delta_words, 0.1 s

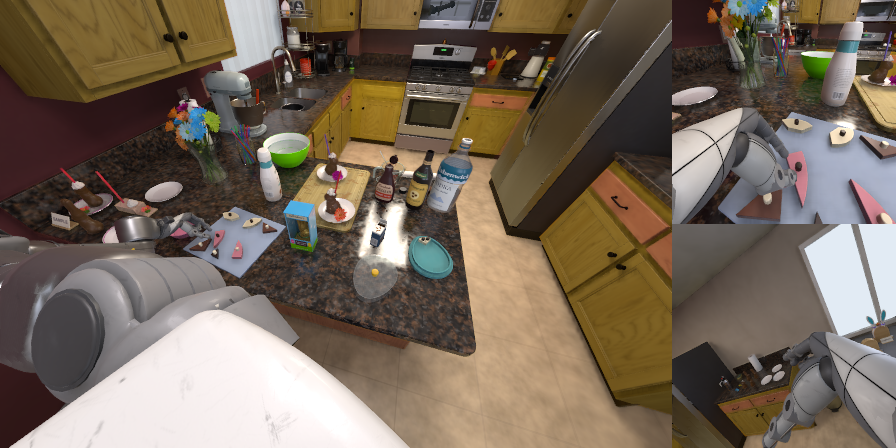R 555 31 -68, 47 42 78, 88 -13 -46, 104, tips 9 -10 133, 25 112 135, 7 113 135, -11 113 131. L -498 641 587, 54 83 15, 28 0 -96, 10, tips 15 -32 135, 16 -70 136, 6 -47 80, -11 -43 71. Base. Head 43 45. Camera 699, 0 71 70, 100 0 0

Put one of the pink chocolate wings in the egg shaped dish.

R right 0 tipaway 0 L right 1 near 1 open 1t500500500i500500500m500500500r500500500 B500500500 E500500
